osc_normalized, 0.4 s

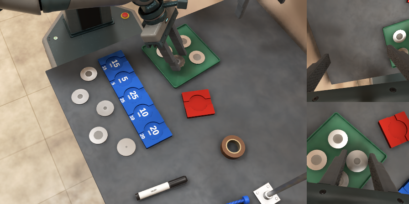R 645 95 42, 34 33 -88, 69 -72 0, 49. L 654 325 179, 0 0 -100, 0 -100 0, 128. Camera 1079 -224 789, -40 23 -89, 43 90 4

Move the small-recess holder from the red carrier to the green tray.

[0.001, 0.007, -0.006, -0.001, -0.001, 0.006, 0.38, 0.000, 0.000, 0.000, 0.000, 0.000, 0.000, -1.00]
